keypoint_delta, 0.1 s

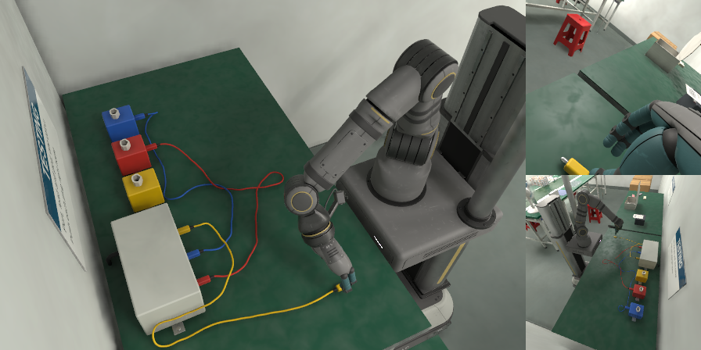R 153 874 451, 16 98 8, 45 0 -89, 24, tips 13 21 104, 17 58 105, 3 58 105. Base. Camera 940, -1 77 64, 100 1 0

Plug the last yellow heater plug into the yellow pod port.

R501515500503501496499501504t500500500m500501500 B500500500
